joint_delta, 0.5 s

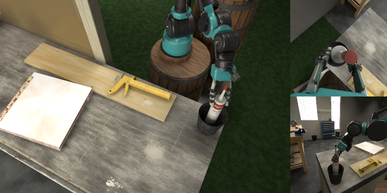R joints -60 -5 121 -6 63 13, 488 391 230, 30 35 -89, 75 -66 0, 47. Camera 1102 529 1074, -41 -38 -83, -68 73 1

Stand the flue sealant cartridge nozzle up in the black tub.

R500534565501502499531
